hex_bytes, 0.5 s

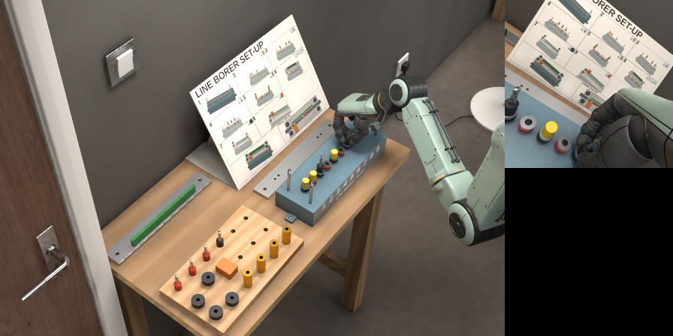R 249 1327 1339, -4 100 1, -72 -3 69, 6, tips 18 42 148, 32 68 150, 8 68 149, -13 52 68. Base. Camera 1426, 0 73 68, 100 0 0

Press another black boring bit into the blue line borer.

7FA7FB7F2800800800EB87CF6C38718298AE83E80788E840800800800800800800
